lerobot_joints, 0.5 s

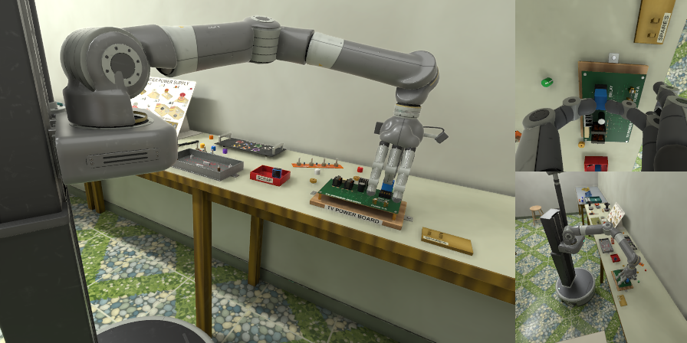R joints -16 78 -74 72 44 97 71, 700 -208 887, -1 2 -100, -89 -46 0, 13, tips 0 -20 158, 30 97 175, 0 16 160, -30 97 175. Torso joints 766. Camera -12 -619 1171, 52 78 -36, 84 -54 5
{"j1.pos": -16.3, "j2.pos": 77.8, "j3.pos": -74.4, "j4.pos": 71.6, "j5.pos": 43.8, "j6.pos": 96.7, "j7.pos": 71.1, "grip.pos": 9, "thumb_x.pos": 0.0, "thumb_y.pos": -20.1, "thumb_z.pos": 158.2, "index_x.pos": 30.3, "index_y.pos": 96.9, "index_z.pos": 175.2, "middle_x.pos": 0.0, "middle_y.pos": 16.3, "middle_z.pos": 160.1, "ring_x.pos": -30.3, "ring_y.pos": 97.3, "ring_z.pos": 175.4, "t1.pos": 766.2}

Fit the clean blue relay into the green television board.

{"j1.pos": -16.2, "j2.pos": 80.0, "j3.pos": -74.6, "j4.pos": 71.5, "j5.pos": 45.8, "j6.pos": 96.1, "j7.pos": 71.1, "grip.pos": 0, "thumb_x.pos": 0.0, "thumb_y.pos": -4.9, "thumb_z.pos": 149.2, "index_x.pos": 30.3, "index_y.pos": 95.4, "index_z.pos": 175.8, "middle_x.pos": 0.0, "middle_y.pos": -7.6, "middle_z.pos": 146.1, "ring_x.pos": -30.3, "ring_y.pos": 95.8, "ring_z.pos": 175.8, "t1.pos": 765.7}
